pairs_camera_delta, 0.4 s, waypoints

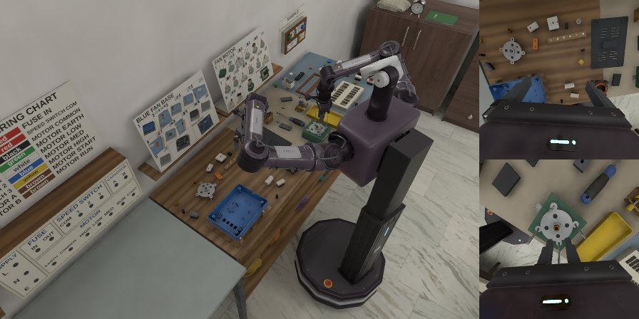R 446 -231 1894, 5 65 76, -8 -75 66, 24. L 33 -81 1598, -6 52 85, 80 -48 35, 110. Base. Camera 1440, -6 -65 -76

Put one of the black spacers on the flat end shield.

R: position x=+48 y=-61 z=-2 rotation rx=+0.7 ry=+9.9 rz=+11.0 grip=+1 | L: position x=+1 y=+0 z=+0
